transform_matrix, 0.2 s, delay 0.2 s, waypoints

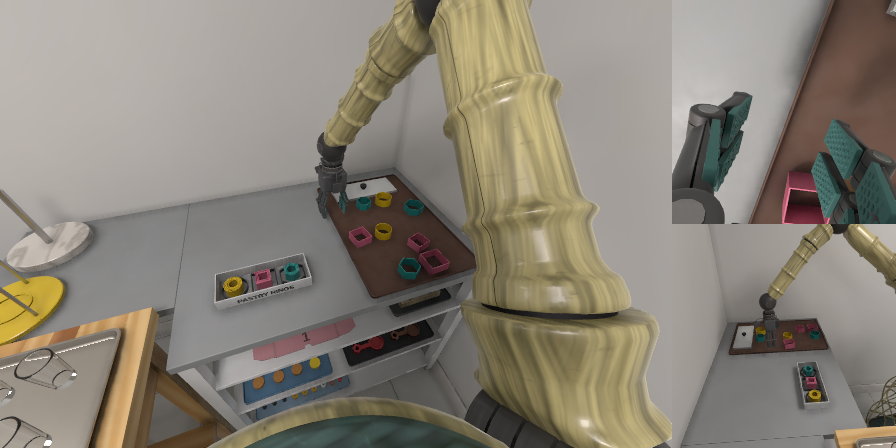R 789 -316 925, -2 0 -100, -6 -100 0, 63. Base. Head -24 41. Camera 127 -34 1479, 69 -31 -66, -41 -91 0
matrix: 0.998 -0.058 -0.019 0.789 -0.058 -0.998 0.004 -0.316 -0.020 -0.003 -1.000 0.925; gripper: 0.063
base: 0.000 0.000 0.000
head: -0.417 0.715

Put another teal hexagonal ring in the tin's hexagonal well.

matrix: 0.995 -0.095 -0.013 0.825 -0.095 -0.995 -0.003 -0.410 -0.013 0.005 -1.000 0.922
head: -0.408 0.715
